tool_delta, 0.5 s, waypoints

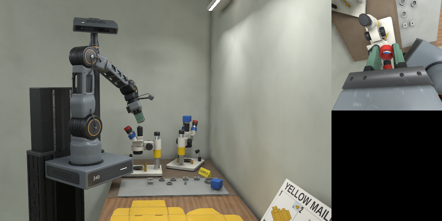R -135 194 1621, 37 93 0, 0 0 -100, 32. Base. Camera 1306, 0 9 100, 100 -1 0

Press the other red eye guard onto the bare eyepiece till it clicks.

R452465469502509495468 B500500500
